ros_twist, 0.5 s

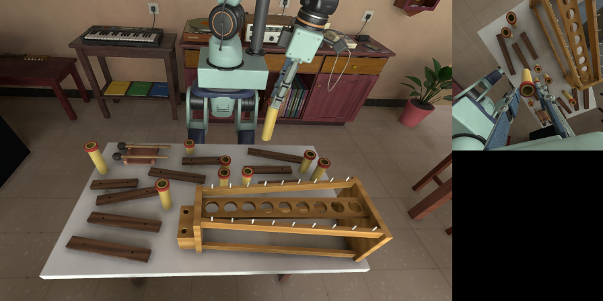R 359 132 1068, -4 -15 -99, 98 -22 0, 39. Base. Camera 882 -42 1376, -71 6 -71, 3 100 5

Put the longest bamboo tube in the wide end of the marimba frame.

twist: {linear: {x: 0.183, y: 0.154, z: 0.038}, angular: {x: 0.00, y: -0.01, z: 0.26}}
gripper: {position: 0.030}
cmd_vel: {linear: {x: 0.000, y: 0.000}, angular: {z: 0.000}}
